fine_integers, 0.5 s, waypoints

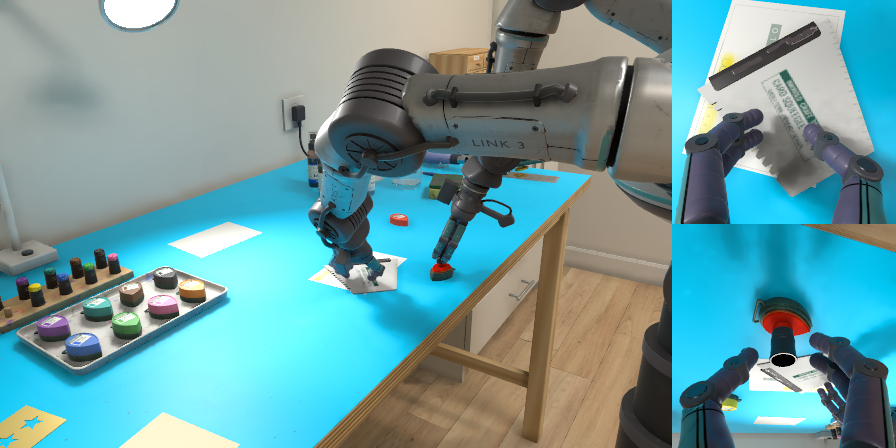R 338 -82 44, 36 11 -93, -31 95 -1, 33, tips 0 -22 96, 8 22 97, -8 22 97. L 432 5 16, 24 -57 -79, -97 -22 -13, 26, tips 0 18 96, 8 -19 97, -8 -18 97. Camera 12 618 377, 56 -75 -36, -81 -59 -3
33835,-8218,4447,-4291,27286,754,3267,0,-2242,9611,760,2154,9683,-760,2154,9683,43214,478,1640,20857,-17433,8298,2559,0,1843,9579,760,-1855,9690,-760,-1836,9668

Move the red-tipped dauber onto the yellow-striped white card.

33997,-8247,4051,-4287,27284,760,2806,0,-1892,9611,760,1804,9683,-760,1804,9683,43240,438,1405,20859,-17436,8303,2395,0,1805,9618,760,-1655,9690,-760,-1670,9722
